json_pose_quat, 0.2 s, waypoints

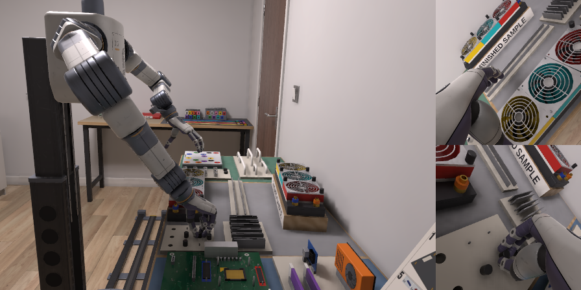R 418 -277 828, 0 0 -100, 87 49 0, 5, tips 15 36 124, 25 55 126, 6 57 125, -10 40 63, -21 39 57. L 340 150 973, 0 0 -100, -94 34 0, 96, tips 15 28 114, 21 -121 115, 4 -122 116, -13 -122 112, -28 -117 92. Base. Camera 419 -1158 1299, 5 97 -22, 100 -4 3
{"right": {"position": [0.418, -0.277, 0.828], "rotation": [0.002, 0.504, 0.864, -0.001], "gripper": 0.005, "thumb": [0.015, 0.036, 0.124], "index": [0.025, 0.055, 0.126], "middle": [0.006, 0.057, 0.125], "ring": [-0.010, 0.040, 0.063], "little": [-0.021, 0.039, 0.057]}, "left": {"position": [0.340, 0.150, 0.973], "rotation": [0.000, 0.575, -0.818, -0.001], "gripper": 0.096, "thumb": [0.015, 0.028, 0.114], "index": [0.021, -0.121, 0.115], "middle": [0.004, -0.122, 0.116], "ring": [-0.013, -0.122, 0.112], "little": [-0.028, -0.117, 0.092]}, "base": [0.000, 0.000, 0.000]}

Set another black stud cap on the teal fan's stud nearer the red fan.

{"right": {"position": [0.418, -0.277, 0.837], "gripper": 0.000, "thumb": [0.016, 0.045, 0.122], "index": [0.023, 0.049, 0.124], "middle": [0.006, 0.053, 0.123], "ring": [-0.010, 0.040, 0.060], "little": [-0.020, 0.040, 0.056]}, "left": {"middle": [0.004, -0.122, 0.115], "ring": [-0.012, -0.121, 0.112], "little": [-0.028, -0.119, 0.092]}}
